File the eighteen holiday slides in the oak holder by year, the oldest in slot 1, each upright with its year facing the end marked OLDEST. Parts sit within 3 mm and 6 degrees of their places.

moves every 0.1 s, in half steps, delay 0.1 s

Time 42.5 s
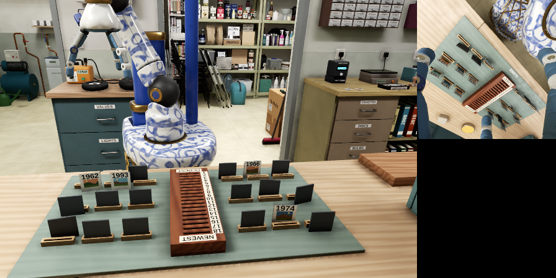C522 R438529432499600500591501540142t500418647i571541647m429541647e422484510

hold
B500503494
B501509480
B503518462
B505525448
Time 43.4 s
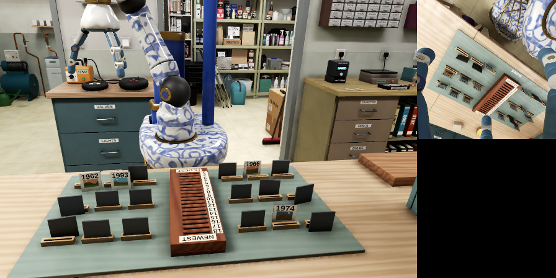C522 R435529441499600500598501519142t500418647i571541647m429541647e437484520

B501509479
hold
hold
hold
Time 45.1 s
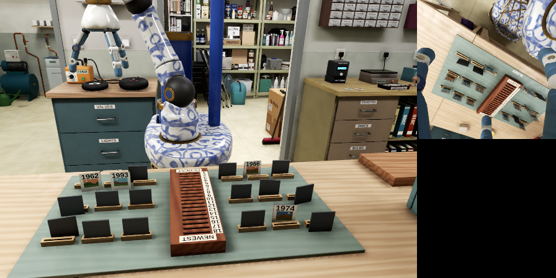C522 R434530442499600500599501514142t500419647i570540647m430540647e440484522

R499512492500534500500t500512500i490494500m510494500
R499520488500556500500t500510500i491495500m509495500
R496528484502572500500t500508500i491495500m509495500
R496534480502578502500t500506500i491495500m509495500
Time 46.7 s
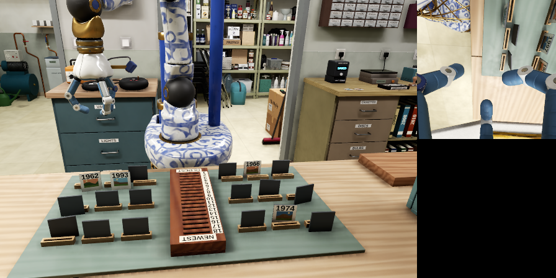C522 R431558427499600503454502411046t500463640i524514633m476514633e472475493

R496538480500582504500t500510492i495497499m505497499e534510445
R496538480500582504500t500508496i497498500e534512445
R496536480499582504500t500506499e532514446
R496536480499582504500t500505500i499500500e532518446
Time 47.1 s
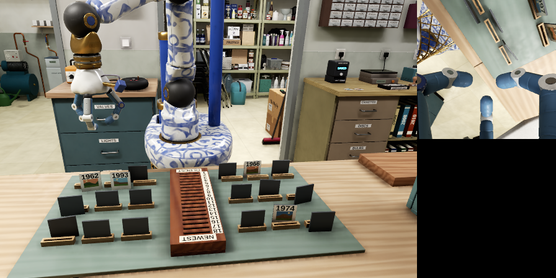C522 R430566423498600504411500454031t500473633i519511633m481511632e479478480

R498536480498582502500t500505500
R496538480498582502500t500504499i498499499m501499499
R496538480499582504500t500505498i495497497m504498498
R496538480500582504500t500500499i498499499m501499499
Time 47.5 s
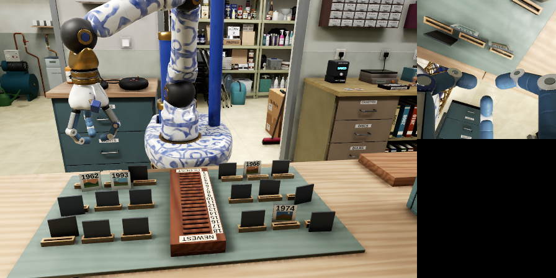C522 R429575418498600504401498513026t500479632i517510632m482511632e486483468

R496536482500582504500t500500501i501501501m500500501
R496536480499582504500t500499501
R498536480499582504500i502501501
R496536480499582504500e528544446
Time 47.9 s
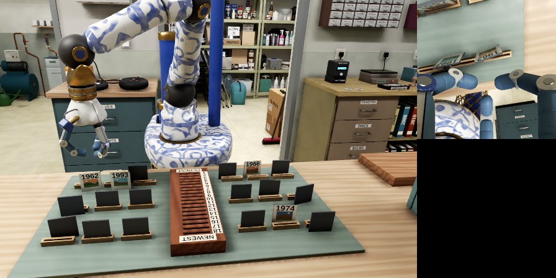C522 R428583414498600505426495568026t500479632i518511633m482510633e491491456

R496530482499574504500
R496524484499564504500
R497514490499544504500
R499508494500524502500
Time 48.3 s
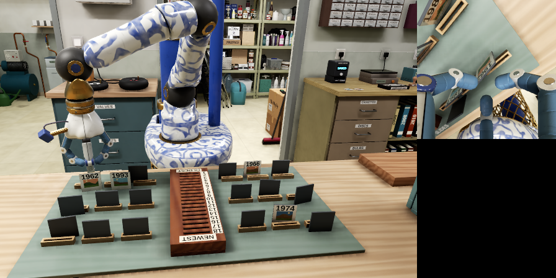C522 R427588411498600505465494593026t500479632i518511633m482510633e495499448

R502502498500510500500
R500500500
hold
hold
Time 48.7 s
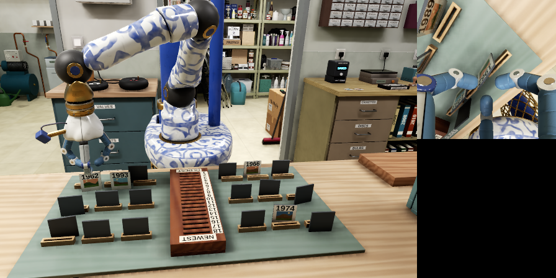C522 R427588411498600505469494595026t500479632i518511633m482510633e495499447

R498504500t500503500i498499500m502499500
R496510500502498500500t500505500i496497500m504498500
R496518502t500505500
R498524500t500504500i496497500m504497500
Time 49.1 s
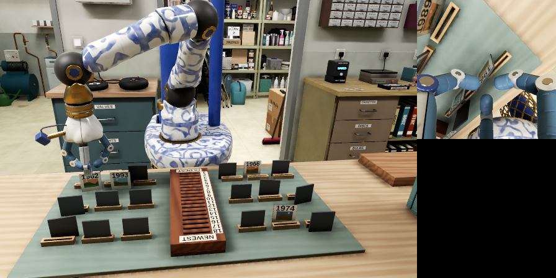C522 R427591411498600506468493595019t500483632i515509633m484509633e494500446

R500524500t500504500i495498500m504497500
R500518500t500504500i495498500m504497500
Rt500504500i495498500m505498500
R500502500t500504500i495497500m505498500
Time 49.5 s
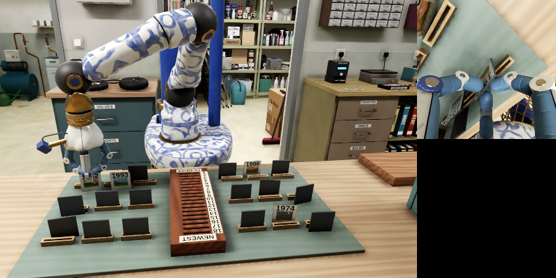C522 R427594411498600506468493595009t500487632i510506633m489506633e494502445

Rt500504500i496497500m505498500
Rt500499500i495497500m505497500
R500496500t500500499i497498499m501499499
R500492500t500503498i496497496m504497496
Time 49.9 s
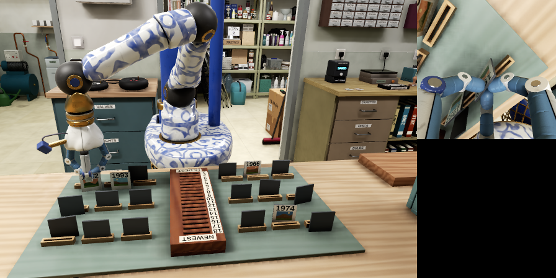C522 R427594411498600506468493595004t500488633i507505634m492505634e494501445

R500484500t500507496i494496494m506496494
R502472502500498500500t500508495i492495492m508495493
R510446503500486500500
R523426505500470502500i492494493m508495494
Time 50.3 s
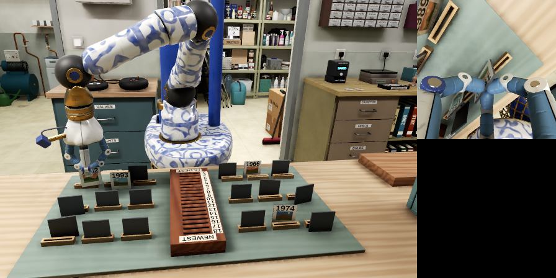C522 R428588411498600506464494593002t500489632i506505632m493505632e495498448

R543426509498440502500e527452571
R564440510498414502500e526444592
R578466512498398502500
R582488514498390502500
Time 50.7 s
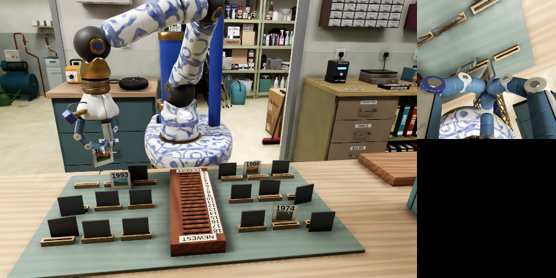C522 R440575413493600501420494560002t500490632i506505632m494505632e499487467

R582500514496388502500
R580502514496390500500
R580502514496390499500
R580500512498390498500e421472574
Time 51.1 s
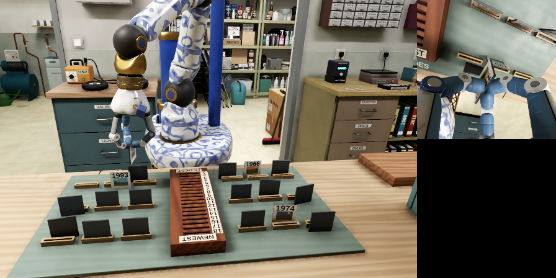C522 R457575416494600492402493482002t500490632i506505632m494505632e489477488

R582502512498388496500e452486550
R582502514498388496500
R584506514497388494500
R582512512497390494500
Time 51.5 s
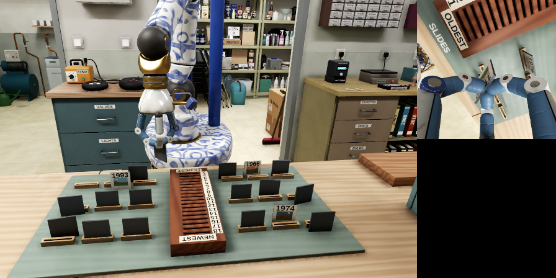C522 R475575419504599489446493416002t500490632i506505632m494505632e483475496

R574530511499398494500
R568542510500410496500e376506463
R545536504500436496500e394512459
R526524501500466496500
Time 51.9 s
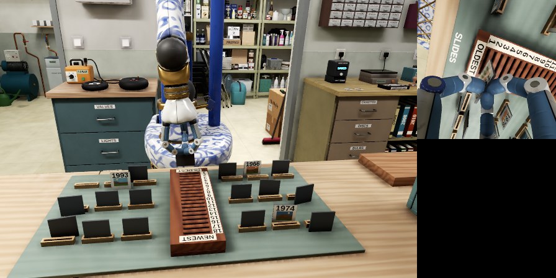C522 R488582421512599494507494400001t500490632i506505632m494505632e465476491

R512512501500486498500
hold
hold
hold
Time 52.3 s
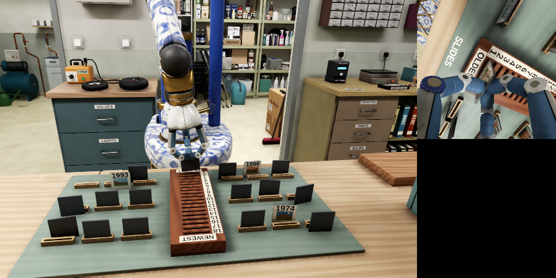C522 R490584421513599495514494401001t500490632i506505632m494505632e462477489

R496502499502502498500
R494506499501504494500
R492514499
R492520499500500500500
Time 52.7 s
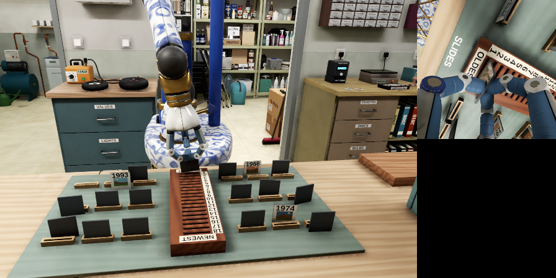C522 R489586421515599496512494401001t500490632i506505632m494505632e459478487

R500522500499500512500
R508522501497500521500
R510518503496500519500
R506512501499500510500
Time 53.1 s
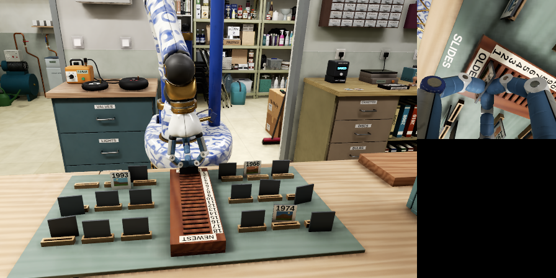C522 R489590421505600494513493401001t500490632i506505632m494505632e461478484

hold
hold
hold
Rt500503498i496497497m504497497
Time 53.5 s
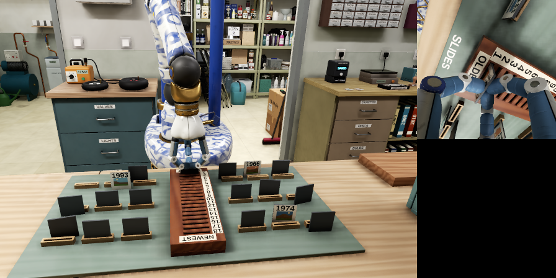C522 R490591421504600494512494401001t500490632i506505632m494505632e461478483

R500498500t500500499i499500500m501500500
R500496500t500499500i501500500m499500500
R500496500t500498500i501501500m499501500
R500494500t500498500i502501499m498501499
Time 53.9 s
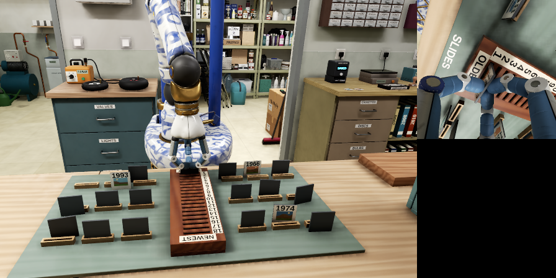C522 R490590421504600494513494401004t500488632i507505633m492505632e462478483

R500492500t500497499i503501499m498501499
R500486500t500491500i509505500m491505500
R502474500i510505501m490505501
R519448506t500494501
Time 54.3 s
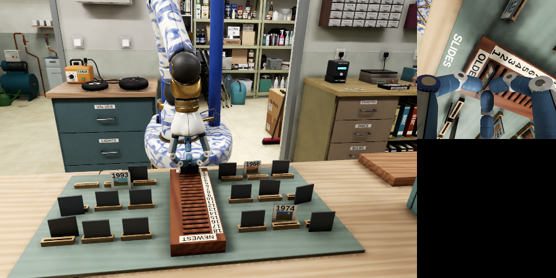C522 R490587421504600494512494401019t500480632i514509632m486509632e463477486

R542424515
R583416520500502502500e641490579
R615426520500502502500e606502555
R604450507
